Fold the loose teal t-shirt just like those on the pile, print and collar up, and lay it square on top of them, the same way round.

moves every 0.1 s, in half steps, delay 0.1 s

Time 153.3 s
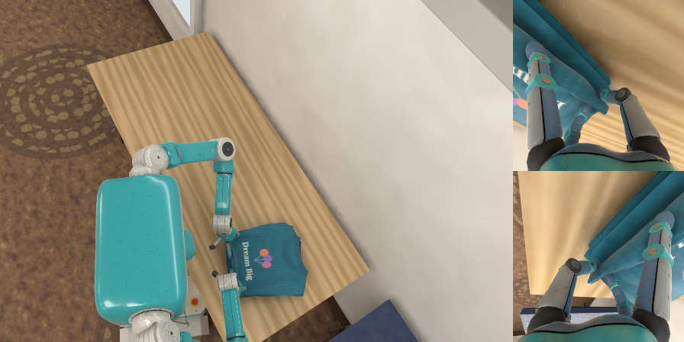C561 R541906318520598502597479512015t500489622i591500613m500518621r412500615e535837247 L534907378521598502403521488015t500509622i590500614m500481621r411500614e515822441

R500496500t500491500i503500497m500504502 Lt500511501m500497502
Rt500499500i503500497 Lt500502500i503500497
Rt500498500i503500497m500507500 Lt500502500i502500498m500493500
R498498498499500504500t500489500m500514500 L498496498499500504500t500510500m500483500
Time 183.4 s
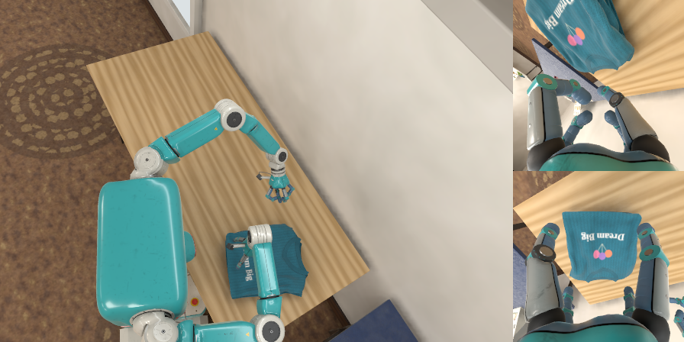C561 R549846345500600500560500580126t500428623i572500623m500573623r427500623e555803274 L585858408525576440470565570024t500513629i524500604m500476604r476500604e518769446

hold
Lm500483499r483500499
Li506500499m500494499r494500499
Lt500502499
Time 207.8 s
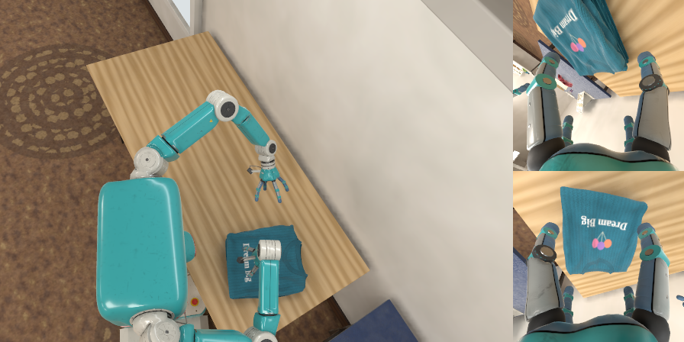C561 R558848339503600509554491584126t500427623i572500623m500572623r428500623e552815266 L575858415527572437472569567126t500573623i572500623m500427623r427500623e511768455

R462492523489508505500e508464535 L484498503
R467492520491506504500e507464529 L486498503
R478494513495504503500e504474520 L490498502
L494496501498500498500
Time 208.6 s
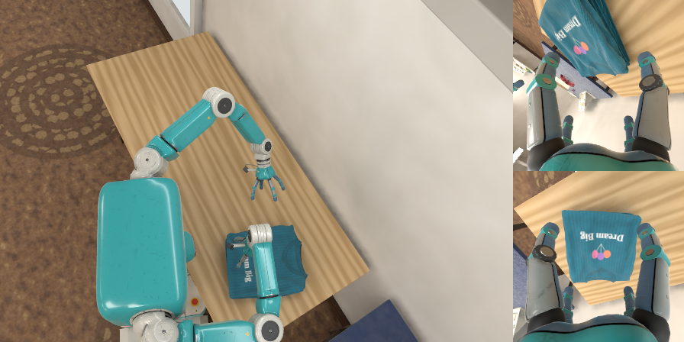C561 R549847345499600499560501580126t500427623i572500623m500572623r427500623e554806275 L571859416527571436473570566126t500573623i572500623m500427623r427500623e508768457

hold
R498498498
hold
hold
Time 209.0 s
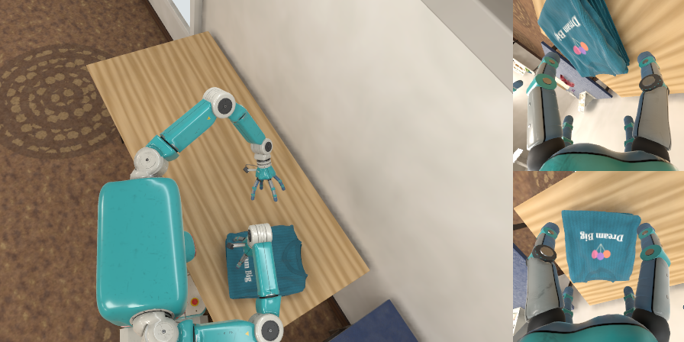C561 R549847345499600499560501580126t500427623i572500623m500572623r427500623e554806275 L571859416527571436472570566126t500573623i572500623m500427623r427500623e508768457

hold
hold
hold
hold
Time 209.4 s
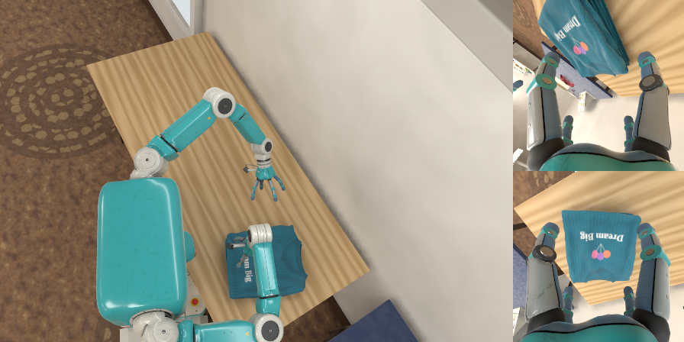C561 R549847345499600499560501580126t500427623i572500623m500572623r427500623e554806275 L571859416527571436472570566126t500573623i572500623m500427623r427500623e508768457

hold
hold
hold
hold
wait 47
done
